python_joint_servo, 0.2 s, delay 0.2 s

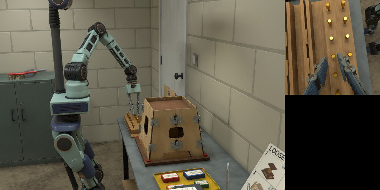R joints -64 48 -34 113 11 36 108, 404 175 104, 6 -34 -94, -99 -17 0, 28. Torso joints 406. Base. Camera 118 -1864 742, 16 96 -25, 99 -17 -2
arm.servo_j([-1.124, 0.830, -0.588, 1.966, 0.199, 0.621, 1.892])
arm.gripper.move(0.028)
torso.move(0.406)
base.move(0.000, 0.000, 0.000)

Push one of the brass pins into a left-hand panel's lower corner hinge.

arm.servo_j([-1.113, 0.889, -0.563, 1.959, 0.218, 0.577, 1.898])
arm.gripper.move(0.000)
